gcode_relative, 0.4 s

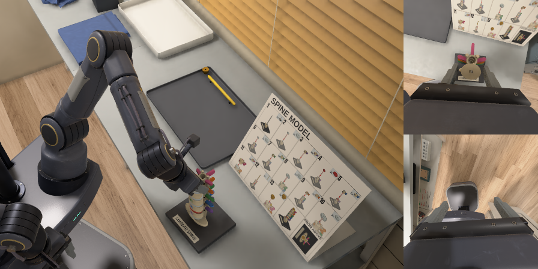R 370 -152 1042, 0 0 -100, 0 -100 0, 110. L 497 249 1009, 16 48 -87, 95 -31 0, 59. Base. Camera 866 -298 1981, -35 55 -76, 85 53 -1

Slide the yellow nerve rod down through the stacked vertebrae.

T2 G91 G1 X-5.0 Y-15.3 Z27.8 A0.0 B0.1 C0.3 S58.7
